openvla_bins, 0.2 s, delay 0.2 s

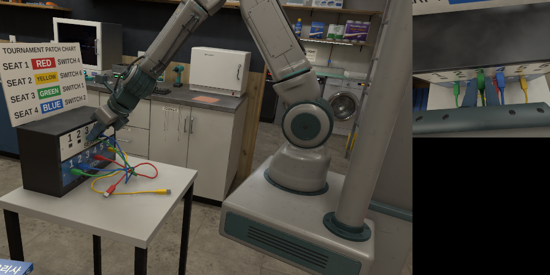R -323 -5 855, -68 62 39, 26 -29 92, 13. Base. Camera 453, 10 -94 -33

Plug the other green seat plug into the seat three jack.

132 122 124 128 129 128 67 128 128 128
